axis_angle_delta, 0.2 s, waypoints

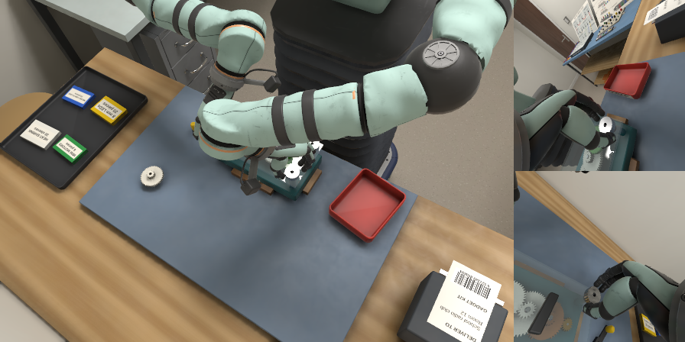R 430 -80 923, 0 1 -100, 95 -31 0, 31, tips 13 18 105, 17 61 106, 3 61 106. L 430 90 925, 0 0 -100, 83 -55 0, 32, tips 13 -17 104, 17 -61 105, 3 -61 105. Base. Camera 734 285 1558, -37 -34 -86, -55 83 -10

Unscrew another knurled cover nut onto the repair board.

right position: 0.0 0.0 0.0; rotation: -0.34 -0.09 -0.93 1.4; thumb: 0.0 0.0 0.0; index: 0.0 0.0 0.0; middle: 0.0 0.1 0.0
left position: 0.0 0.0 0.0; rotation: 0.36 -0.06 -0.93 1.3; gripper: 3.2; thumb: 0.0 0.0 0.0; index: 0.0 0.0 0.0; middle: 0.0 0.0 0.0
base: 0.0 0.0 0.0
